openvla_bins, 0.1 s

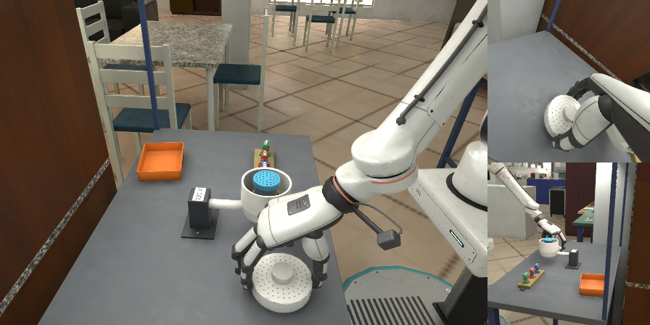R 71 217 630, -3 84 54, -100 -5 2, 106, tips 21 2 177, 34 129 178, 9 130 178, -14 61 79, -31 59 72. Base. Camera 563, 3 -84 -55

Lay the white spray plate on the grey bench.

128 130 129 128 128 128 171 128 128 128 128 128 128 128 128 128 128 128 128 128 128 128 128 128 128
